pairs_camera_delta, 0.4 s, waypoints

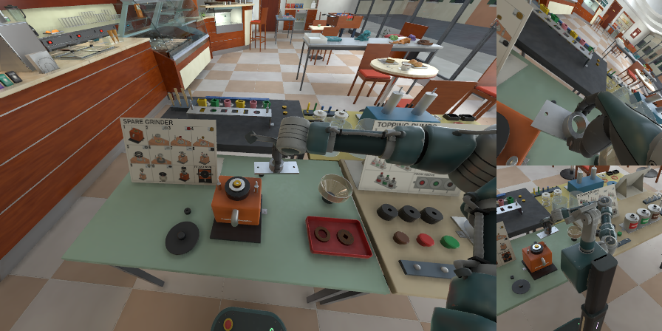R 103 -8 599, 0 70 72, 12 -71 69, 44, tips 16 17 124, 24 75 125, 6 75 125, -10 42 56, -22 42 51. Base. Head 6 46. Camera 636, 0 -69 -72

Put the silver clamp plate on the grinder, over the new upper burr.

position x=-130 y=+15 z=-78 rotation rx=-0.1 ry=+2.6 rz=+2.6 grip=-14 thumb thumb_x=+2 thumb_y=+29 thumb_z=-7 index index_x=-1 index_y=-14 index_z=-3 middle middle_x=+0 middle_y=-14 middle_z=-4 ring ring_x=+0 ring_y=+0 ring_z=+0 little little_x=+0 little_y=+0 little_z=+0
